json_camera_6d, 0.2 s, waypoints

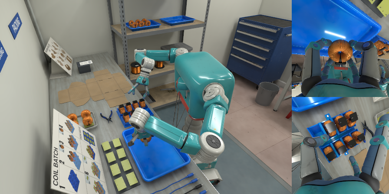R -46 -11 1170, -27 95 16, -73 -32 60, 76, tips 0 -44 123, 96 0 109, 0 45 123, -96 0 108. L -1 198 902, 12 52 85, -98 17 3, 56, tips 0 36 123, 36 0 123, 0 -33 123, -33 0 123. Base. Camera 1604, -2 -81 -58
{"right": {"position": [-0.046, -0.011, 1.170], "rotation": [-0.624, -0.046, -0.780, -0.732, -0.316, 0.604], "gripper": 0.076, "thumb": [0.000, -0.044, 0.123], "index": [0.096, 0.000, 0.109], "middle": [0.000, 0.045, 0.123], "ring": [-0.096, 0.000, 0.108]}, "left": {"position": [-0.001, 0.198, 0.902], "rotation": [0.128, 0.837, -0.532, -0.985, 0.171, 0.032], "gripper": 0.056, "thumb": [0.000, 0.036, 0.123], "index": [0.036, 0.000, 0.123], "middle": [0.000, -0.033, 0.123], "ring": [-0.033, 0.000, 0.123]}, "base": [0.000, 0.000, 0.000]}

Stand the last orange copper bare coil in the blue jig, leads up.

{"right": {"position": [-0.057, -0.018, 1.142], "rotation": [-0.459, -0.069, -0.886, -0.865, -0.193, 0.464], "gripper": 0.076, "thumb": [0.000, -0.044, 0.123], "index": [0.096, 0.000, 0.109], "middle": [0.000, 0.045, 0.123], "ring": [-0.096, 0.000, 0.108]}, "left": {"position": [-0.014, 0.162, 0.932], "rotation": [0.325, 0.864, -0.385, -0.942, 0.332, -0.052], "gripper": 0.042, "thumb": [0.000, 0.017, 0.116], "index": [0.009, -0.001, 0.113], "middle": [-0.001, -0.007, 0.113], "ring": [-0.008, -0.001, 0.113]}, "base": [0.000, 0.000, 0.000]}
